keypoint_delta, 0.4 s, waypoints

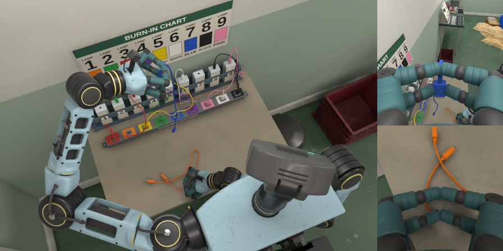R -28 1313 343, -72 68 11, 15 0 99, 0, tips 19 -5 109, 19 6 108, -19 5 108, -19 -6 108. L -63 739 490, 79 37 48, 52 0 -85, 0, tips 19 5 106, 19 -5 106, -19 -13 107, -19 13 107. Base. Camera 2125, -1 91 41, 100 1 0

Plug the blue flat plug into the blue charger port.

R502503501499500499499500499t500505497i500492495m500493495r500507496 L500500501500500499500500499t500488489i500517482m500520481r500480481 B500500500
